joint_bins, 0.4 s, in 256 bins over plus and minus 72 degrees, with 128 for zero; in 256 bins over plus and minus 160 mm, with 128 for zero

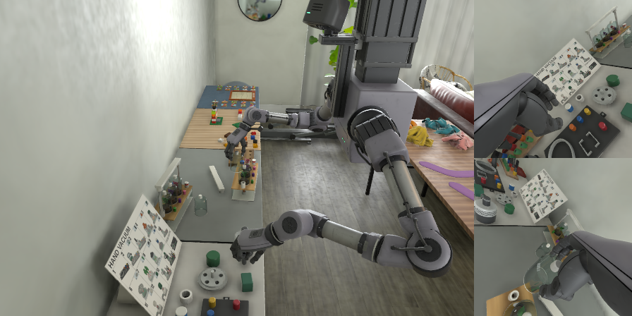R joints 1 47 104 66 -68 -30, 467 -425 270, 0 0 -100, 79 62 0, 58, tips 15 11 124, 24 84 126, 5 83 125, -12 42 56, -28 40 51. L joints -31 59 134 25 -43 32, 399 350 323, 16 -5 -99, -95 25 -17, 23, tips 15 -28 124, 22 -66 125, 5 -66 125, -11 -40 66, -27 -38 60. Torso joints 688. Base. Camera 399 1171 1092, 4 -89 -46, -100 -5 1

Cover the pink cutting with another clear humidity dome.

114 165 112 172 150 109 113 128 128 128 128 128 128 128 128 128 128 128 128 128 128 128 128 128 128 128 128 128 63 128 128 128 128 128 128 128 128 128 128 128 128 128 128 128 128 128 128 128
